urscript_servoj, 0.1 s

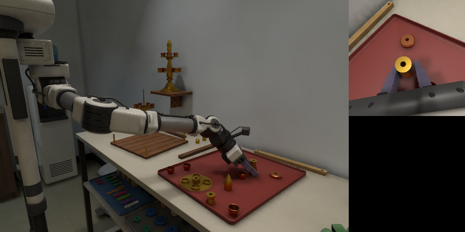R joints 88 83 -99 75 53 -44 -131, 733 -580 21, 50 -50 -71, -71 -71 0, 33. Torso joints 599. Base. Camera 58 -953 387, 63 75 -22, 77 -64 -1
servoj([1.5436, 1.4467, -1.7344, 1.3026, 0.9163, -0.7650, -2.2883])
rq_move(178)
set_torso([0.599])
set_base([0.000, 0.000, 0.0000])

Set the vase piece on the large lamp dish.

servoj([1.5461, 1.4552, -1.7295, 1.3089, 0.9250, -0.7719, -2.2914])
rq_move(206)
